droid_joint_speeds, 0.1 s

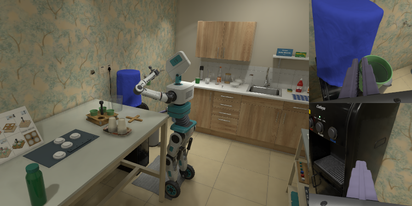R joints 56 60 -122 81 -114 -46 3, 488 -271 776, 72 64 -28, 67 -75 0, 0. L joints 113 45 -62 129 75 -82 -96, 451 70 1320, 80 -40 -45, -27 -91 32, 7. Torso joints 395. Base. Camera -999 2051 1920, 52 -78 -34, -83 -56 2

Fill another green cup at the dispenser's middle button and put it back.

[0.03, 0.02, -0.01, 0.02, -0.02, 0.02, 0.03, 1.00, 0.15, 0.45, 0.18, 0.00, 0.29, -0.25, -0.20, 1.00, -0.015, 0.000, 0.000, 0.00]
